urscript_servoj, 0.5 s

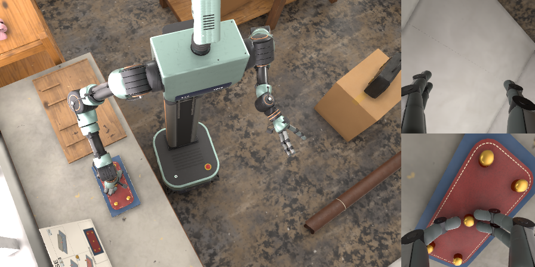R joints -32 44 97 40 -63 51, 250 -457 886, 1 -2 -100, 71 -70 2, 22, tips 0 -20 129, 12 17 130, -12 21 131. L joints -48 25 136 -58 -40 19, 385 370 1171, 90 36 -23, -43 78 -45, 126, tips 0 75 145, 12 -74 147, -12 -74 147. Torso joints 945. Base. Camera 694 -281 2539, -33 17 -93, 31 95 7
servoj([-0.5543, 0.7641, 1.6947, 0.6971, -1.0945, 0.8833]) # right
rq_move(210) # right
set_thumb([0.000, -0.020, 0.129]) # right
set_index([0.012, 0.017, 0.130]) # right
set_middle([-0.012, 0.021, 0.131]) # right
servoj([-0.8397, 0.4351, 2.3789, -1.0165, -0.7022, 0.3246]) # left
rq_move(0) # left
set_thumb([0.000, 0.075, 0.145]) # left
set_index([0.012, -0.074, 0.147]) # left
set_middle([-0.012, -0.074, 0.147]) # left
set_torso([0.945])
set_base([0.000, 0.000, 0.0000])

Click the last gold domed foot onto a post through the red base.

servoj([-0.6843, 0.9572, 1.8834, 0.7116, -1.0573, 1.1112]) # right
rq_move(139) # right
set_thumb([0.000, -0.038, 0.137]) # right
set_index([0.012, 0.037, 0.138]) # right
set_middle([-0.012, 0.038, 0.138]) # right
set_base([0.000, 0.000, -0.0002])
